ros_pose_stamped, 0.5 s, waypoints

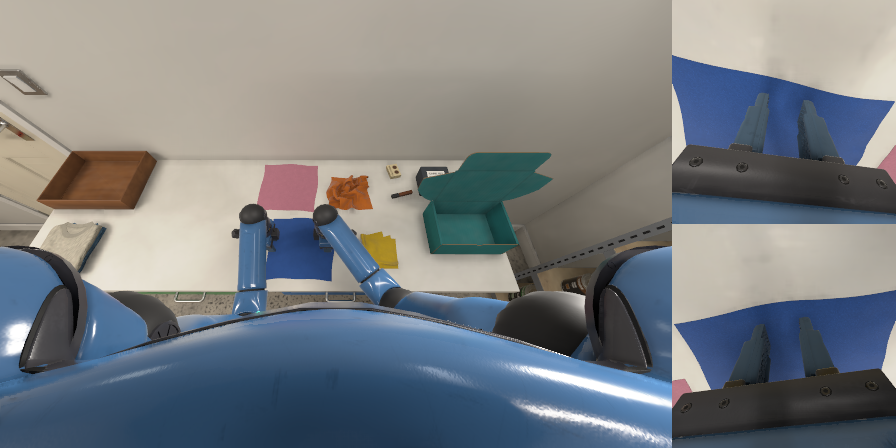R 418 32 35, -1 0 -100, -100 0 1, 34. L 420 247 35, 0 0 -100, 100 0 0, 34. Base. Head 0 63. Camera 94 0 846, 46 0 -89, 0 -100 0
right_pose: {position: {x: 0.4183, y: 0.0318, z: 0.0347}, orientation: {x: 0.706, y: -0.709, z: -0.002, w: 0.003}}
right_gripper: {position: 0.0336}
left_pose: {position: {x: 0.4199, y: 0.2474, z: 0.0355}, orientation: {x: -0.709, y: -0.706, z: 0.002, w: 0.001}}
left_gripper: {position: 0.0336}
base: {forward: 0.0000, left: 0.0000, turn_left: 0.000}
head: {pan: 0.000, tilt: 1.098}

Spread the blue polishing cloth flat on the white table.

right_pose: {position: {x: 0.4184, y: 0.0320, z: 0.0118}, orientation: {x: 0.706, y: -0.709, z: -0.001, w: 0.002}}
left_pose: {position: {x: 0.4199, y: 0.2477, z: 0.0125}, orientation: {x: -0.709, y: -0.706, z: 0.001, w: 0.000}}
base: {forward: -0.0001, left: 0.0001, turn_left: 0.000}
